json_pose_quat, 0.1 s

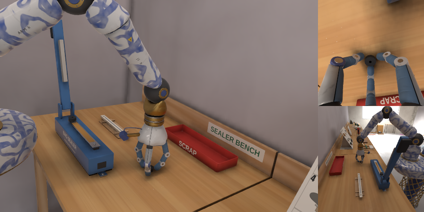R 509 -193 14, 0 0 -100, 71 71 0, 33, tips 0 -27 146, 22 11 146, -20 11 146. Base. Camera 57 -813 490, 57 75 -33, 81 -57 9
{"arm": {"position": [0.509, -0.193, 0.014], "rotation": [0.002, -0.382, -0.924, 0.001], "gripper": 0.033, "thumb": [0.000, -0.027, 0.146], "index": [0.022, 0.011, 0.146], "middle": [-0.020, 0.011, 0.146]}, "base": [0.000, 0.000, 0.000]}

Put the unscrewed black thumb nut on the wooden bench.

{"arm": {"position": [0.509, -0.193, 0.023], "rotation": [0.002, -0.386, -0.923, 0.001], "gripper": 0.035, "thumb": [0.000, -0.028, 0.147], "index": [0.023, 0.012, 0.146]}}
